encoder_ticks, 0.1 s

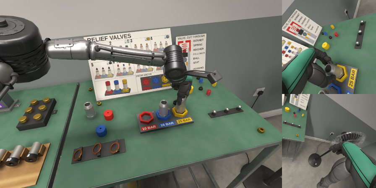R joints 2 80 67 104 89 -114 5, 327 -498 357, 0 1 -100, 100 1 0, 96, tips 15 -12 123, 21 106 124, 4 106 125, -13 107 122, -28 104 102. L joints 114 27 -110 96 69 -56 64, 578 13 85, 0 1 -100, -97 26 1, 27, tips 15 -24 124, 24 -67 126, 6 -66 125, -10 -42 56, -22 -42 51. Torso joints 221. Base. Head 18 30. Camera 153 28 433, 74 26 -62, 30 -95 -5
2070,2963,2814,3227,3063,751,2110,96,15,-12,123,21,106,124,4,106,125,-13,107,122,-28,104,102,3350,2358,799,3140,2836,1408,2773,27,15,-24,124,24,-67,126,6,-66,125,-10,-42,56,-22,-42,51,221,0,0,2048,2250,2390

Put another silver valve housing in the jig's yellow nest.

2070,2964,2814,3227,3063,751,2110,96,15,-12,123,21,106,124,4,106,125,-13,107,122,-28,104,102,3341,2357,796,3139,2824,1414,2779,13,16,-43,119,22,-56,123,6,-57,121,-11,-42,56,-21,-41,51,221,0,0,2048,2250,2390
